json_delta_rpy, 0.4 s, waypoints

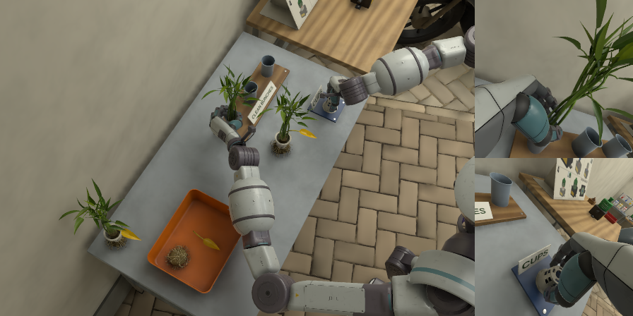R 681 -374 48, -2 5 -100, 53 -85 -5, 43, tips 22 25 153, 31 89 155, 5 87 154. L 950 -57 122, 25 -84 -48, -96 -28 -1, 28, tips 21 -32 153, 33 -81 154, 8 -80 154. Base. Camera 426 688 1598, 24 -37 -90, -82 -57 2

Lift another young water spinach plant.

{"right": {"position": {"x": 0.1, "y": 0.0, "z": 0.1}, "grip": 0.51, "thumb": {"thumb_x": -0.1, "thumb_y": -7.2, "thumb_z": 0.0}, "index": {"index_x": -1.0, "index_y": 9.8, "index_z": 0.0}, "middle": {"middle_x": 0.5, "middle_y": 12.4, "middle_z": 0.0}}, "left": {"position": {"x": 0.1, "y": 0.1, "z": 0.0}, "grip": 0.42, "thumb": {"thumb_x": 0.5, "thumb_y": 9.3, "thumb_z": 0.0}, "index": {"index_x": 0.0, "index_y": -12.4, "index_z": 0.0}, "middle": {"middle_x": 1.0, "middle_y": -12.9, "middle_z": 0.0}}, "base": {"forward": 0.0, "left": -0.1, "turn_left": 0.0}}
